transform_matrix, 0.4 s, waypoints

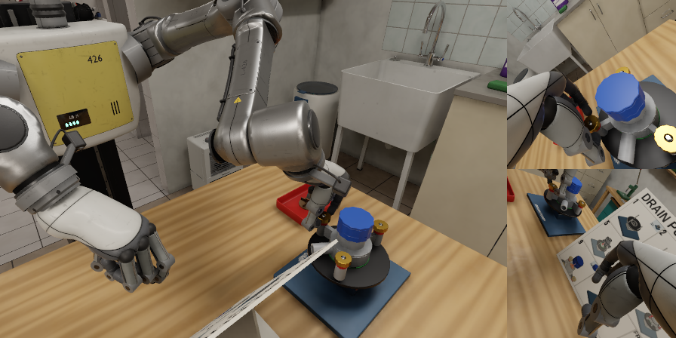R 600 -178 133, 1 0 -100, 90 43 0, 23, tips 15 24 122, 17 78 124, 7 47 80, -11 44 71. L 729 122 109, 0 0 -100, -6 -100 0, 17, tips 16 -27 122, 18 -73 123, 7 -47 80, -11 -44 71. Base. Camera 899 -278 477, -55 65 -53, 76 65 0
right matrix: -0.428 0.904 0.006 0.600 0.904 0.428 -0.002 -0.178 -0.005 0.004 -1.000 0.133; gripper: 0.023; thumb: 0.015 0.024 0.122; index: 0.017 0.078 0.124; middle: 0.007 0.047 0.080; ring: -0.011 0.044 0.071
left matrix: 0.998 -0.060 -0.002 0.729 -0.060 -0.998 0.004 0.122 -0.002 -0.004 -1.000 0.109; gripper: 0.017; thumb: 0.016 -0.027 0.122; index: 0.018 -0.073 0.123; middle: 0.007 -0.047 0.080; ring: -0.011 -0.044 0.071
base: 0.000 0.000 0.000

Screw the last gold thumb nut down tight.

right matrix: -0.428 0.904 0.005 0.601 0.904 0.428 -0.002 -0.178 -0.004 0.003 -1.000 0.132; gripper: 0.022; index: 0.017 0.077 0.124
left matrix: 0.932 0.363 -0.004 0.729 0.363 -0.932 0.002 0.122 -0.003 -0.003 -1.000 0.107; gripper: 0.012; thumb: 0.017 -0.032 0.122; index: 0.018 -0.069 0.124
